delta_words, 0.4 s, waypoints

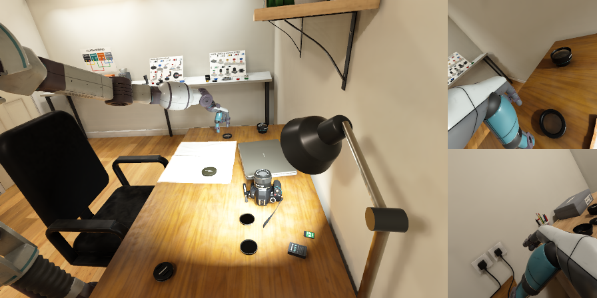R -95 431 -129, 83 35 43, 51 -17 -84, 119, tips 21 -14 152, 30 130 154, 6 130 155. L -58 565 1348, 0 100 0, -60 0 -80, 49, tips 22 -11 153, 22 -105 155, 8 -54 93. Base. Camera 1348, -4 47 88, 100 9 0

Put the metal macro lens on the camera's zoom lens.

R right 0i500500500 L right 24 down 2 near 61 cw 10 open 1t500499500i500500500m500500500 B500500500
